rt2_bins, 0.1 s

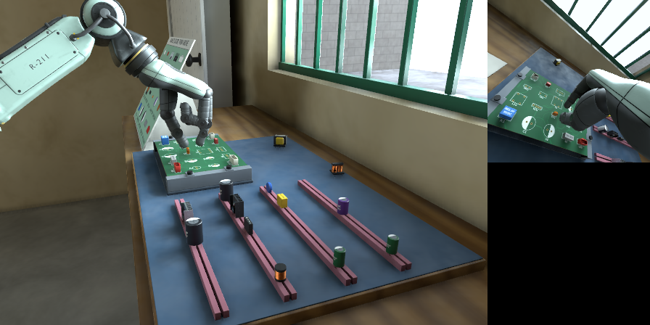R 582 180 82, 6 -2 -100, 100 -1 6, 5, tips 20 38 149, 22 71 150, 8 54 79, -13 50 70. Base. Camera 551 -527 291, 18 92 -35, 98 -19 -2

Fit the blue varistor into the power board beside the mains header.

0 138 115 129 129 127 127 238 128 128 128 128 128 128 128 128 128 128 128 129 128 128 128
